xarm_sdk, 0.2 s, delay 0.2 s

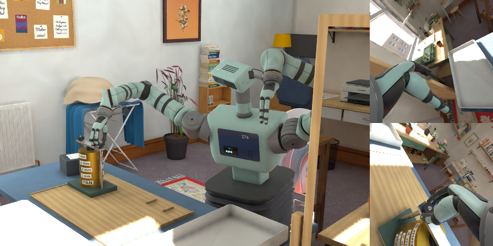R 489 -450 1042, 0 0 -100, 100 9 0, 27, tips 13 19 104, 18 59 105, 3 59 105. L 449 237 1234, 0 0 -100, -96 -27 0, 81, tips 13 10 103, 18 -89 104, 3 -90 105. Base. Camera 1779 762 1557, -82 -52 -24, -53 85 1
right.set_servo_cartesian([489.4, -450.2, 1041.5, 179.9, 0.1, 95.4])
right.set_gripper_position(284)
right.move_thumb(13.1, 19.4, 104.3)
right.move_index(17.7, 58.7, 104.8)
right.move_middle(3.5, 59.2, 104.6)
left.set_servo_cartesian([448.8, 236.5, 1233.6, 179.9, 0.3, -74.1])
left.set_gripper_position(850)
left.move_thumb(12.8, 10.3, 103.3)
left.move_index(17.8, -89.1, 104.2)
left.move_middle(3.4, -89.6, 105.2)
base.move(0.0, 0.0, 0.0)

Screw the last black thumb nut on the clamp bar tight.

right.set_servo_cartesian([490.3, -450.3, 1041.0, 179.9, 0.0, 95.4])
right.set_gripper_position(248)
right.move_thumb(13.1, 25.2, 103.0)
right.move_index(17.6, 55.8, 104.6)
right.move_middle(3.5, 55.4, 104.6)
left.set_servo_cartesian([449.8, 236.4, 1233.2, 179.8, 0.3, -74.1])
base.move(0.0, -0.1, 0.0)
